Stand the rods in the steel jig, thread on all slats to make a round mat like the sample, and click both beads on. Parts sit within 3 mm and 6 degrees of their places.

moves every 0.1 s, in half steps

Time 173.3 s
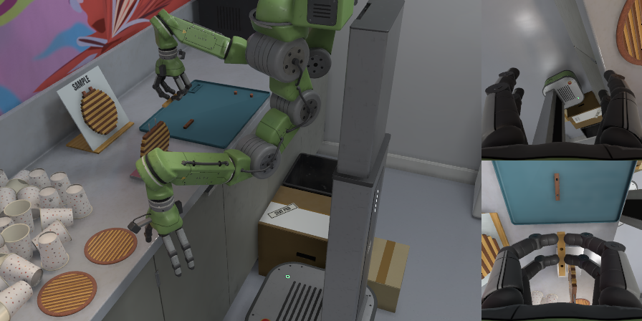C533 R438687634501600501591500460006t519488630i518511630m482511631r482488631e513647634 L449718486500600500441500580126t518574647i518426647m482426647r482574647e507679531

R462456409
R469464405
R478474405
R488486420
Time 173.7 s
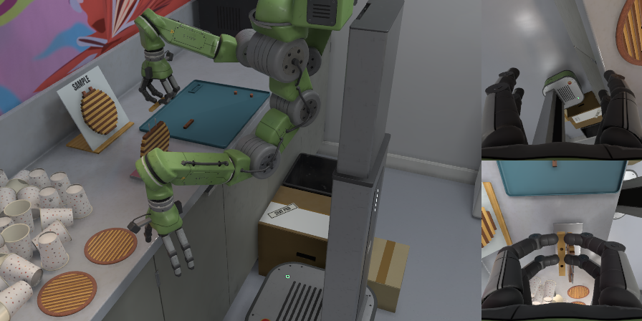C533 R432681615501600501591500460006t519488630i518511630m482511631r482488631e505642626 L449718486500600500441500580126t518574647i518426647m482426647r482574647e507679531

R495494441
R502498468
hold
hold
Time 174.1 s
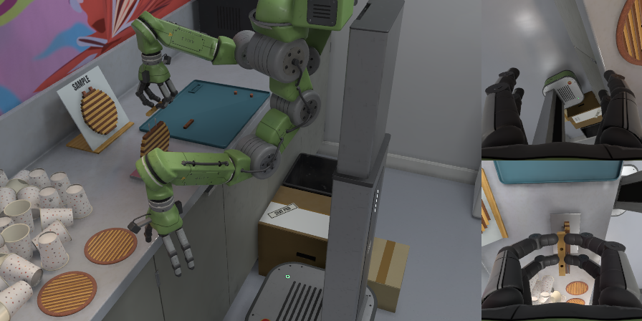C533 R431680608500600501591500460006t519488630i518511630m482511631r482488631e504641622 L449718486500600500441500580126t518574647i518426647m482426647r482574647e507679531

hold
R501500502
R502500501
R502498492
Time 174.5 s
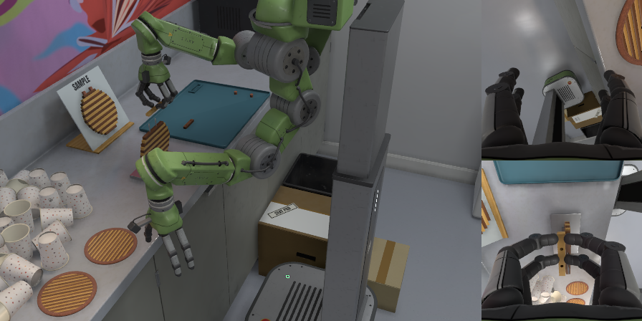C533 R431681609500600501591500460006t519488630i518511630m482511631r482488631e504641622 L449718486500600500441500580126t518574647i518426647m482426647r482574647e507679531

R500498475
R498498462
R497498456
R498500460
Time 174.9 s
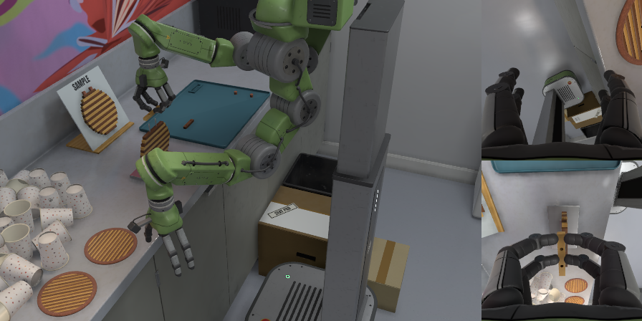C533 R430681601500600501592500460006t519488630i518511630m482511631r482488631e502641619 L449718486500600500441500580126t518574647i518426647m482426647r482574647e507679531

R501504471
R503506482
R503506490t499511492i500482488r500518488
R503508497
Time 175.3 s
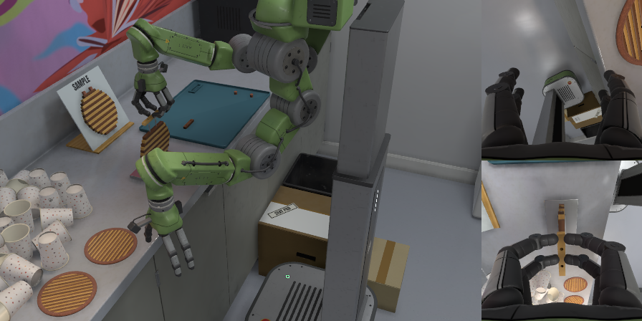C533 R430682597500600501591500460006t518488630i518511630m482511631r482488631e501642616 L449718486500600500441500580126t518574647i518426647m482426647r482574647e507679531

R502510501
R504514501
R504514501
R504508501
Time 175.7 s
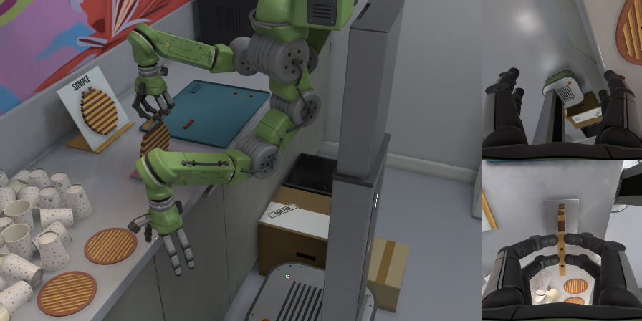C533 R430685597500600501591500460006t517488630i518511630m482511631r482488631e501644616 L449718486500600500441500580126t518574647i518426647m482426647r482574647e507679531

hold
hold
R504512501
R502524501
R502528501
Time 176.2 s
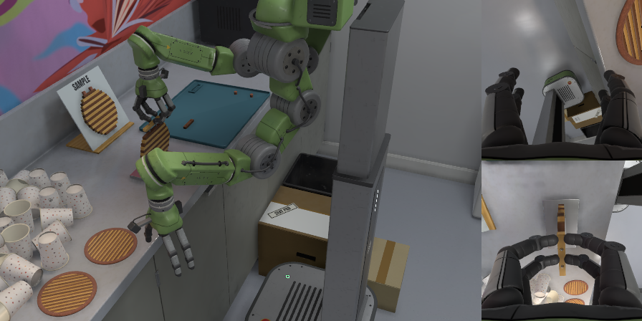C533 R430688597500600501592500460006t517488630i518511630m482511631r482488631e501646616 L449718486500600500441500580126t518574647i518426647m482426647r482574647e507679531

R502520499t501509494i500486491m500486492r500514492
R504512499t500503499i500495498m500495498r500505498
Rt500499500i500501500m500501500r500499500
Rt500498500
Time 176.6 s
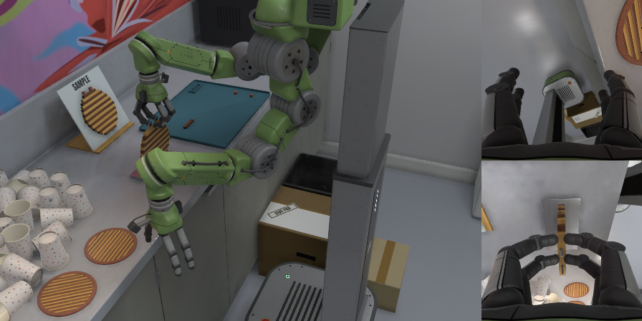C533 R430690597500600500591500460006t518488630i518511630m482511631r482488631e502648616 L449718486500600500441500580126t518574647i518426647m482426647r482574647e507679531

Rt500497500i500503500m500503500r500498500
Rt500496500i500505500m500505500r500496500
Ri500505500m500505500r500495500
hold
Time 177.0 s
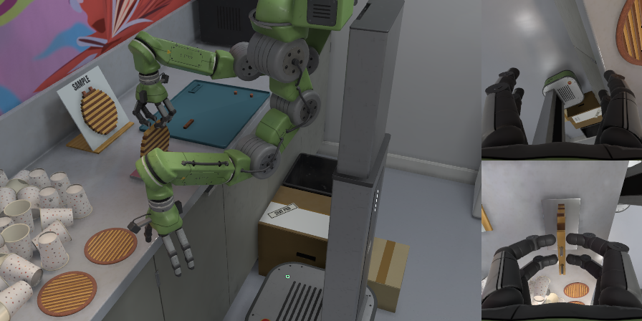C533 R430691597500600500592500460014t518484630i518515630m482515631r482485631e502648616 L449718486500600500441500580126t518574647i518426647m482426647r482574647e507679531

Rr500498500
Rt501499501
hold
hold
R512494524
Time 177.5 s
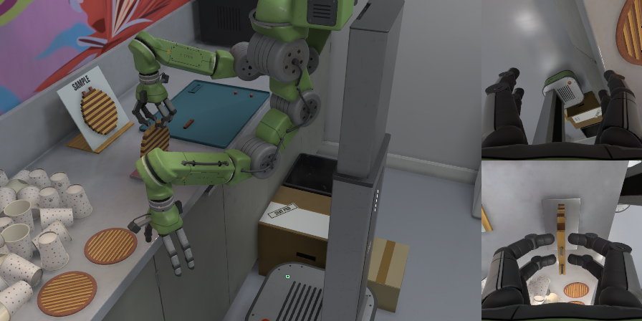C533 R430691597500600500592500460018t519483631i518517630m482517631r482483631e502648616 L449718486500600500441500580126t518574647i518426647m482426647r482574647e507679531

R522488549
R533486571
R537490580
R535510588
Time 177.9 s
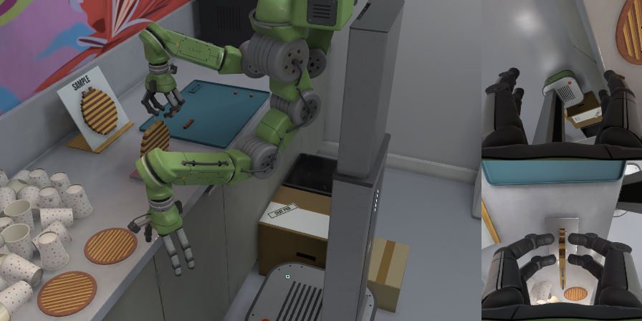C533 R436689611500600500591500460018t519483631i518517630m482517631r482483631e508649623 L449718486500600500441500580126t518574647i518426647m482426647r482574647e507679531

R527534592
R523554591
R521560591
R523562591
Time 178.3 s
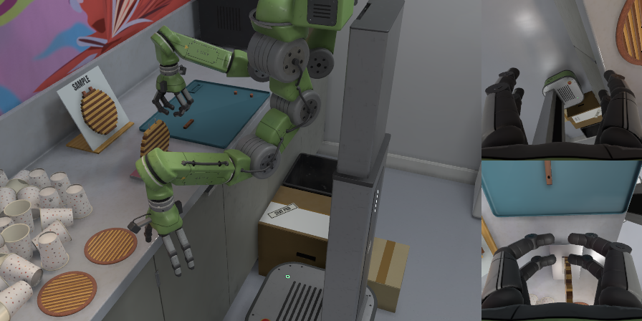C533 R440700630500600500592500460018t519483631i518517630m482517631r482483631e514657631 L449718486500600500441500580126t518574647i518426647m482426647r482574647e507679531

R523562591
R523562591
R524560589
R523560587
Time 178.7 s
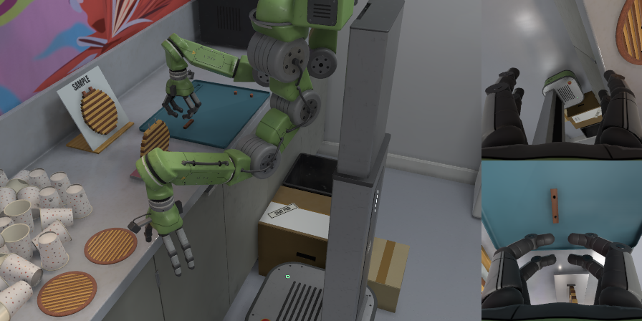C533 R445713648500600500591500460018t519483631i518517630m482517631r482483631e519664637 L449718486500600500441500580126t518574647i518426647m482426647r482574647e507679531

R520562582
R516554564
R512540547
R508522525
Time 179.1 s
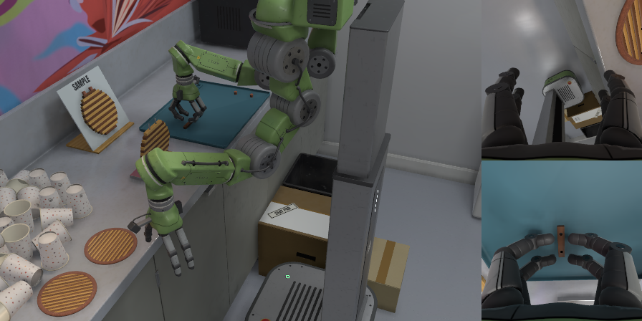C533 R448723661500600500592500460018t519483631i518517630m482517631r482483631e522669642 L449718486500600500441500580126t518574647i518426647m482426647r482574647e507679531

hold
hold
hold
R502512501e498516501
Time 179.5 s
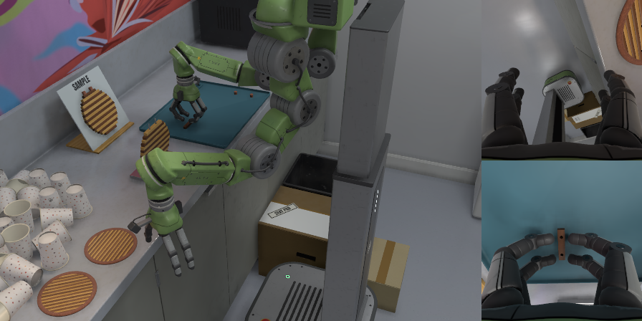C533 R448723661500600500592500460018t519483631i518517630m482517631r482483631e522670642 L449718486500600500441500580126t518574647i518426647m482426647r482574647e507679531

R501524502t500504500i500497500m500497500r500503500e498522499
R501522502t500506500i500495500m500494500r500505500e500514500
Rr500505500
Rt500504500i500495500m500494500r500505500
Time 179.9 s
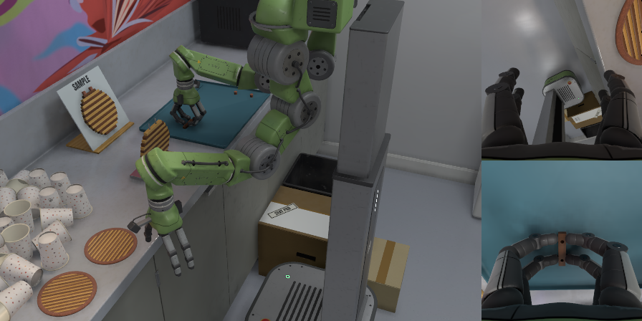C533 R447727661500600500591500460008t519488631i518512630m482512631r482487631e522672642 L449718486500600500441500580126t518574647i518426647m482426647r482574647e507679531

Rt500503500i500495500m500494500r500505500
Rt500499499i500499500m500499499r500501499
Rt500502497i500495496m500494496r500506496
Ri500495496
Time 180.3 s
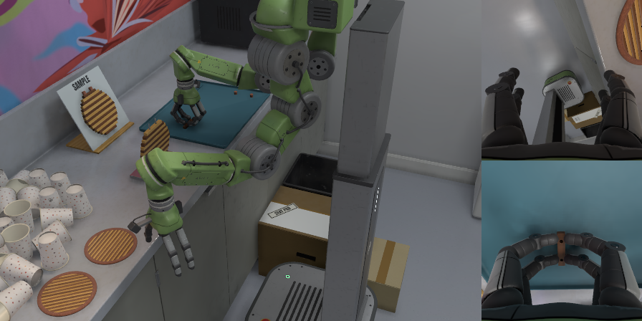C533 R447727661500600500591500460006t519488630i518511630m482511631r482488631e522673642 L449718486500600500441500580126t518574647i518426647m482426647r482574647e507679531

hold
Rt500503498i500495497m500493496r500507496
Rt500504498i500494497r500508496
Ri500493496m500492495r500509495
R502494499i500492496m500491495
R501472496t500505497i500491495m500490494r500510494
